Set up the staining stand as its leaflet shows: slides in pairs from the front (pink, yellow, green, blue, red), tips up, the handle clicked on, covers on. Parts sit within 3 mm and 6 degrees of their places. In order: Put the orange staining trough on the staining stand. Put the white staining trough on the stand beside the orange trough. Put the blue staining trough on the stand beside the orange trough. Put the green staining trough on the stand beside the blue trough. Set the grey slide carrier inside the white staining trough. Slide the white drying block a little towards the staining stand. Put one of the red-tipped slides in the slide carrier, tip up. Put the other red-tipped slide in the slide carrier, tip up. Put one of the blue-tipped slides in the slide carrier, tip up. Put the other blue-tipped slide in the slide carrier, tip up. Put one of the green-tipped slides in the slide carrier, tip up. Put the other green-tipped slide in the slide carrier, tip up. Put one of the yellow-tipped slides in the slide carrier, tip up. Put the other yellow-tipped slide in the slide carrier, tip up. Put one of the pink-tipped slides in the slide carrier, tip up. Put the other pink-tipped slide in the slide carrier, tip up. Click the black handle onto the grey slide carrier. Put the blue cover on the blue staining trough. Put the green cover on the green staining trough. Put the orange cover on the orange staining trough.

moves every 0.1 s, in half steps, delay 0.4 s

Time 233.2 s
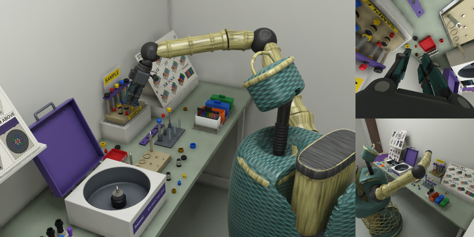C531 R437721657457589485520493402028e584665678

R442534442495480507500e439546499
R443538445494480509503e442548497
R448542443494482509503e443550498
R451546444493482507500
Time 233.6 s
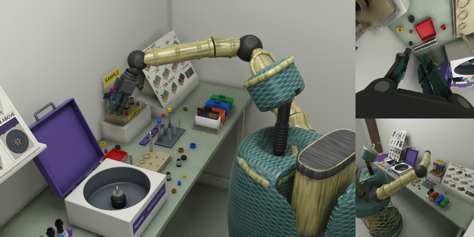C531 R422725645454585474536491407028e569672678

R451546444493482507500
R451548444495482507500
R452546442495482507500
R452546442495482507500e442564485
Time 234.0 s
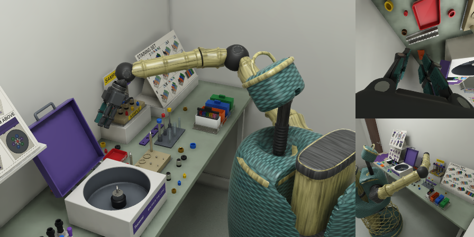C531 R410734632454581464550489414031e555682677

R451548444495482507500
R451548446495482507500
R451546444495482507500
R454546443495482507500
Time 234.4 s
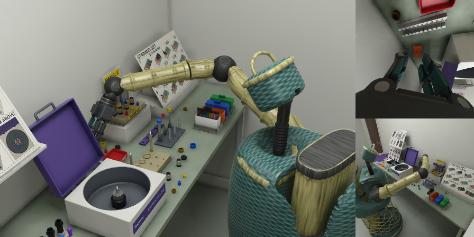C531 R399745620457577454562488422031e542694674

R454544441495482507500e444564463
R454538441495484507500e445562459
R458528441497490504500e453540457
R464516444
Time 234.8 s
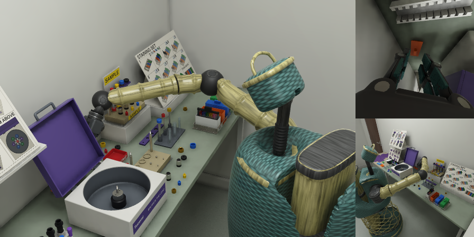C531 R388755607461573445573489433031e529708669

R471510450
R475506459
R486502475
hold
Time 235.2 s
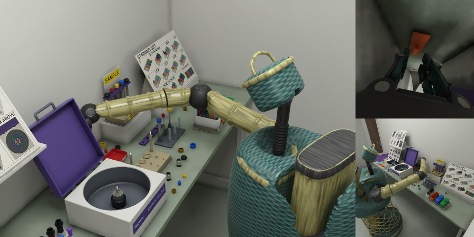C531 R378763595464570439580489441031e517720660

hold
hold
R498514500
R498526500
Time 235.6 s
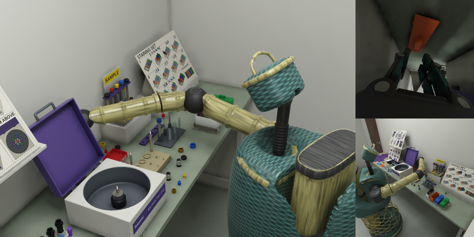C531 R374764587464571439580489441031e511720653

R500530500
R502526500
R500516500
hold
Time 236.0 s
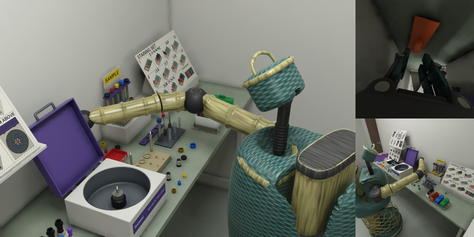C531 R373766587464571439580489441031e511721653

hold
R502498500500500500485
hold
hold
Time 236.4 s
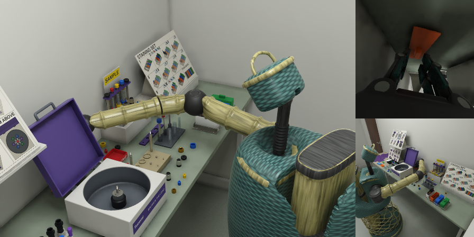C531 R373771587464570439580489441031e511724653

hold
R500500500500500500492
hold
hold
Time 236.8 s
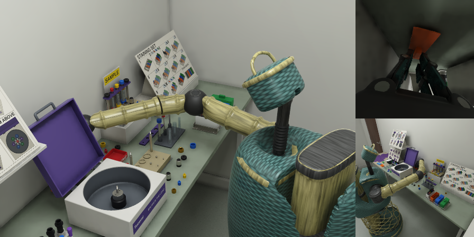C531 R374771587464570439580489441018e511723653

R500502500500500500495
hold
hold
hold
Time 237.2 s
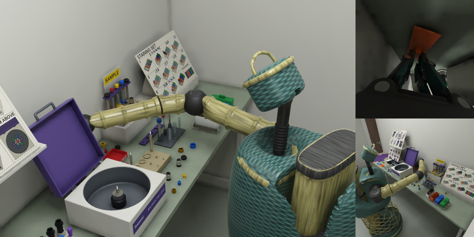C531 R374770587464570439580489441011e511723653

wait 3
R503480505
R509460516e514484513
R523462539e525486529
R540476560e542488549
R552472571498506500500e561478564
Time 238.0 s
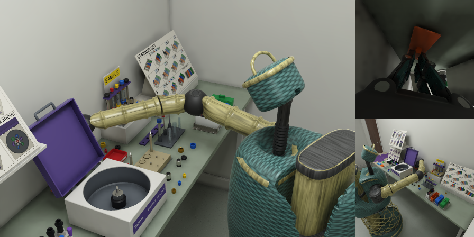C531 R374770588464570439580489441011e511723653

R562464569498512500500e571464568
R573456565500516498500e583452568
R578454563500518498500e591446566
R578452563500518498500e593444558
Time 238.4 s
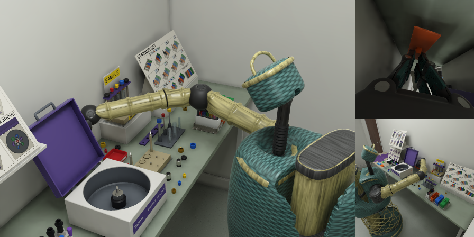C531 R380763598463570439579490440011e517720660

R578450563500520498500e598446553
R578452561500520498500e597446545
R580452562498520498500
R580452564498520498500
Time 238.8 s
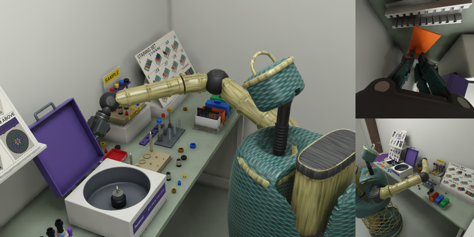C531 R396753612455570445570489430011e535710675

R580456564500520498500
R582460564500520498500e603458523
R584462565500520498500e604466521
R586466565500520498500
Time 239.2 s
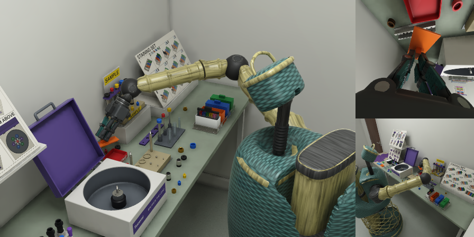C531 R414743626447570452558488419011e557697685

R586470565500520498500
R586472565500522498500
R586476565500524498500e606476501
R587480565500524498500
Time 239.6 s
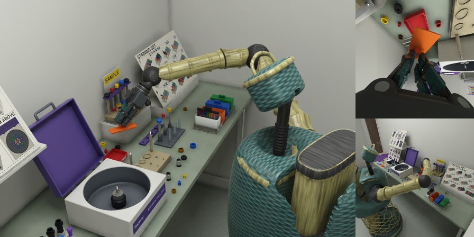C531 R430735638441570460546488412011e581687690

R589486566500524498500
R590488564500524498500
R590492564498526498500e604492489
R590496564498526498500e600502488
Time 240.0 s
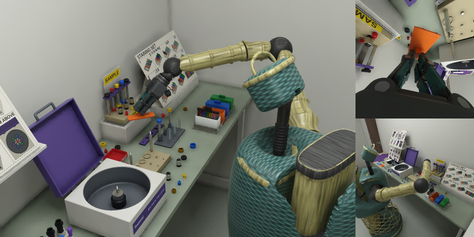C531 R452728654435571472528488405011e605680691

R592498564500524498500e599504484
R592498564500524498500e597510482
R592498564501526496500e593512479
R590500564501526496500e592518478
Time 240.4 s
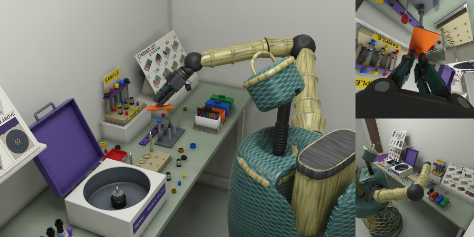C531 R473726669431570484509487401011e629677689

R590502564500526498500e589528480
R590506564500524498500
R590512564500524498500
R587524565500522498500
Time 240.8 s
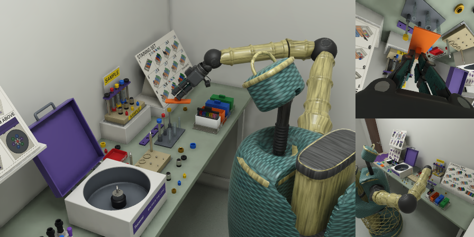C531 R494726683429571498490486401011e652680685

R586536563501518496500e572566487
R582548560501516496500
R575554555500516498500
R553558541500512498500
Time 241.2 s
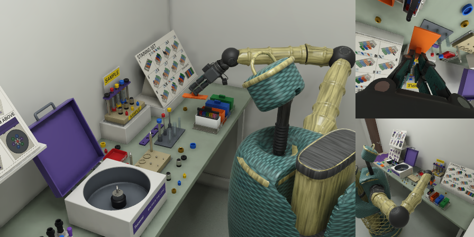C531 R514728697430571510472486405011e672688680

R532560524500506498500
R514556513502504498500
R506550503
R500528498
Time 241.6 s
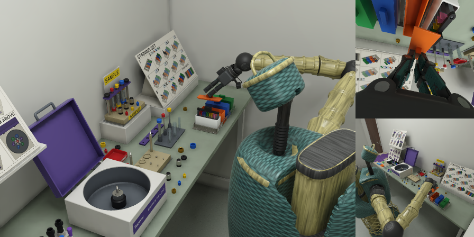C531 R530737708432571517462486409011e687703677

hold
hold
hold
R498500500
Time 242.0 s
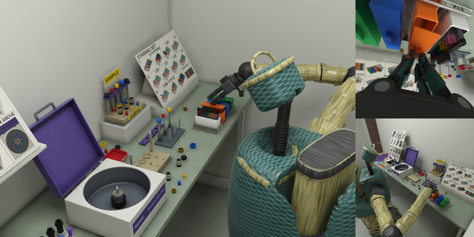C531 R535751711433572520458487410011e691710676

hold
R500502500
R500506498
R500508498
R498508500
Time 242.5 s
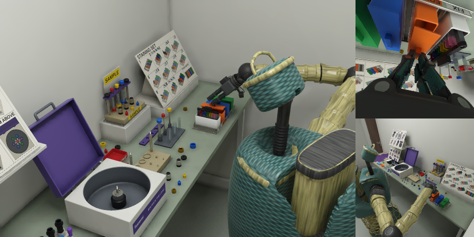C531 R535751711433572520458487410011e691710676

R498508500
R498506500500500498500
R500504502
R498504502502500498500
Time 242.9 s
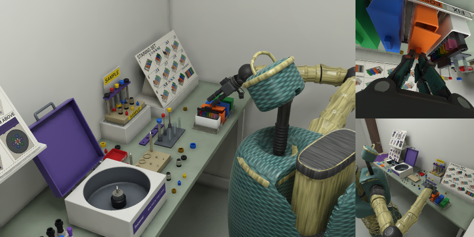C531 R535752712433572520458487410011e691711676

R498506498508500500500
R499506494514500501500
R500506492516500499500
R500504492511500498500
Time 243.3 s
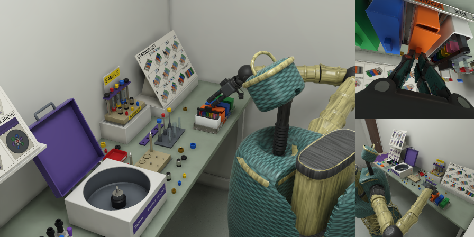C531 R535754712434572520458487410011e690710677

R499504496504500499500
R500502498502500500511
R500500500500500500500
hold
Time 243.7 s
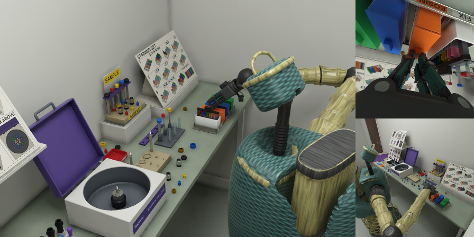C531 R534755711435570527458496409011e691711676

hold
R498498498
hold
hold
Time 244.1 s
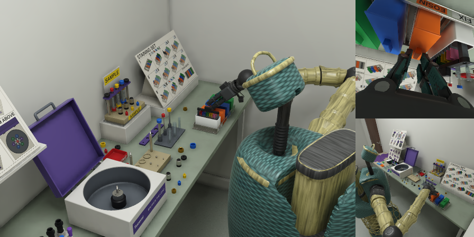C531 R534756711435570528458497409022e691711676

R500494500
R500472500
R500446498500500500504
R501426496
R505418495500500500523
R511418494
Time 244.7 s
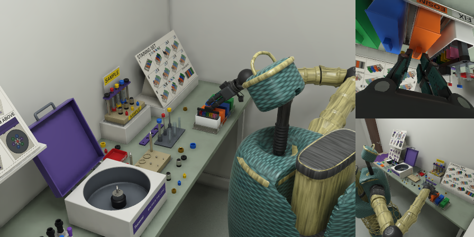C531 R534755711435570528458497409022e691710676

R516420491500500500531e508494491
R518424489e509508496
R518430491500500500520e507508497
R516444493e505502497
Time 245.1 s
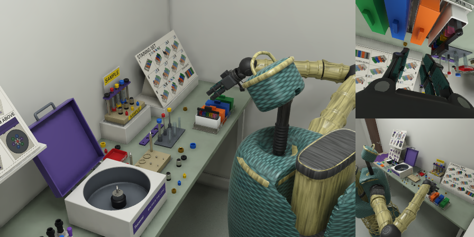C531 R535738710434570528458497409048e691707675

R511458494
R505478497
hold
hold
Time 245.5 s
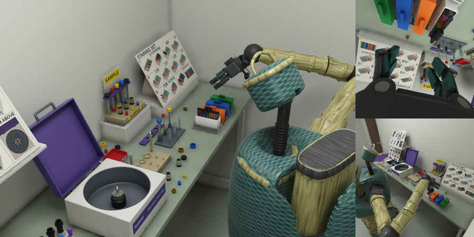C531 R540722708435570528458497409080e693707673

hold
hold
hold
hold
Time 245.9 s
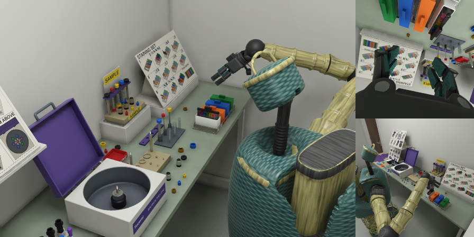C531 R541718708435570528458497409080e694707673

hold
hold
hold
hold
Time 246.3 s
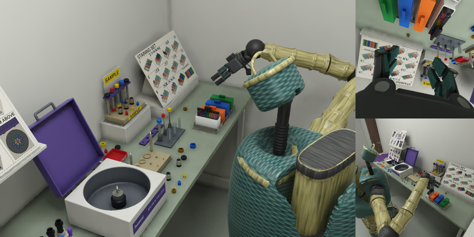C531 R541718708435570528458497409080e694707673

hold
hold
hold
hold
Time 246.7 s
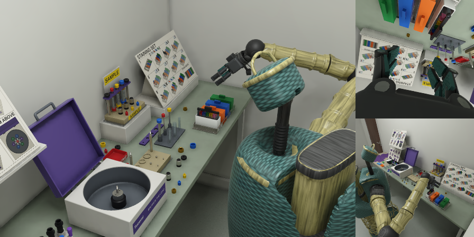C531 R541718708435570528458497409080e694707673

done
